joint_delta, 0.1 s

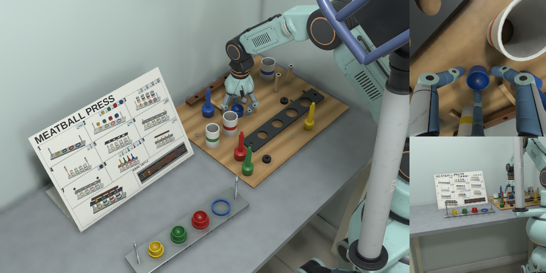R joints -13 41 83 -2 47 -21, 544 129 33, 0 1 -100, 82 57 0, 56, tips 0 -36 146, 31 18 146, -31 18 146. Torso joints 239. Base. Camera -393 835 1128, 59 -36 -73, -53 -85 0

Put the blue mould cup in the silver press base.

R500500500500500500492t500504500i496498500m503498500
